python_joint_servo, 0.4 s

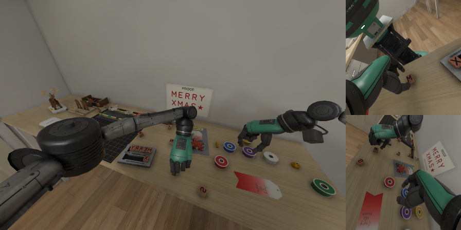R joints 90 95 -82 119 107 -57 -27, 423 -328 138, 1 0 -100, 70 71 0, 18, tips 15 24 124, 16 70 126, 6 44 74, -10 40 66, -22 39 60. L joints 91 -3 -95 58 114 -109 -133, 420 -50 52, 1 1 -100, 96 -30 1, 21, tips 15 -21 125, 15 -72 126, 6 -43 74, -10 -40 66, -21 -39 60. Torso joints 252. Base. Head -5 26. Camera 144 -9 476, 84 -8 -54, -9 -100 1
right.servo_j([1.577, 1.665, -1.430, 2.071, 1.861, -0.993, -0.463])
right.gripper.move(0.018)
right.move_thumb(0.015, 0.024, 0.124)
right.move_index(0.016, 0.070, 0.126)
right.move_middle(0.006, 0.044, 0.074)
right.move_ring(-0.010, 0.040, 0.066)
right.move_little(-0.022, 0.039, 0.060)
left.servo_j([1.593, -0.055, -1.667, 1.013, 1.983, -1.901, -2.316])
left.gripper.move(0.021)
left.move_thumb(0.015, -0.021, 0.125)
left.move_index(0.015, -0.072, 0.126)
left.move_middle(0.006, -0.043, 0.074)
left.move_ring(-0.010, -0.040, 0.066)
left.move_little(-0.021, -0.039, 0.060)
torso.move(0.252)
base.move(0.000, 0.000, 0.000)
head.move(-0.091, 0.452)

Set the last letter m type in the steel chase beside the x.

right.servo_j([1.577, 1.665, -1.430, 2.071, 1.860, -0.993, -0.462])
right.move_index(0.015, 0.069, 0.126)
right.move_little(-0.021, 0.039, 0.060)
left.servo_j([1.567, -0.078, -1.683, 0.966, 1.955, -1.896, -2.352])
left.gripper.move(0.017)
left.move_thumb(0.015, -0.026, 0.125)
left.move_index(0.015, -0.069, 0.126)
left.move_middle(0.006, -0.044, 0.075)
left.move_ring(-0.010, -0.041, 0.066)
left.move_little(-0.021, -0.039, 0.059)
